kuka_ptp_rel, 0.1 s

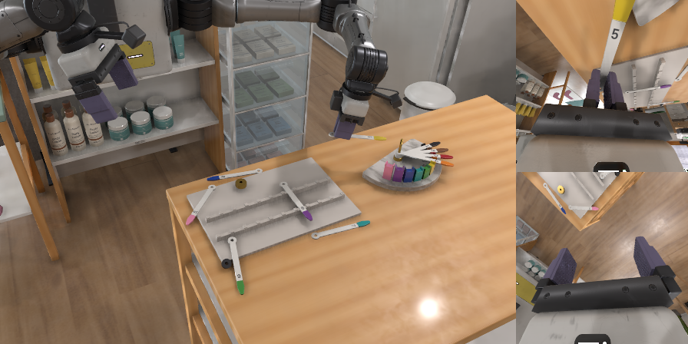R joints 102 23 -71 92 -80 93 11, 526 -26 335, 13 31 -94, 88 -47 -3, 94. L joints 75 78 -75 100 98 -90 88, 454 470 98, -4 -18 -98, 91 -41 4, 11. Torso joints 624. Base. Camera 1290 -50 768, -72 27 -64, 35 94 0

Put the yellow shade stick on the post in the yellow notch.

R: PTP_REL {A1 -0.06, A2 0.03, A3 -0.03, A4 0.08, A5 -0.04, A6 -0.05, A7 0.02}
L: PTP_REL {A1 2.03, A2 -1.66, A3 -1.62, A4 -5.84, A5 -1.04, A6 -1.88, A7 -9.57}
L: GRIP(0.0)
